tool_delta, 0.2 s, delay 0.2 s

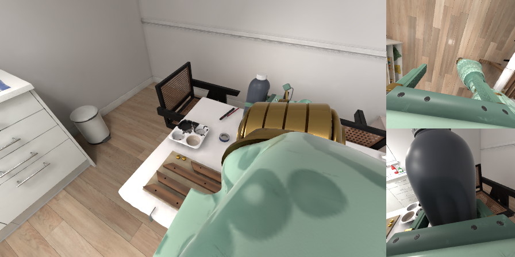R 285 445 632, -78 18 59, 61 3 79, 82. L -482 181 -313, 0 100 0, 47 0 88, 110. Base. Head -62 45. Camera 1363, 0 71 70, 100 0 0

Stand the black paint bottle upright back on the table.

R506501511501511501494 L500499501500500500500 B500500500 E500500
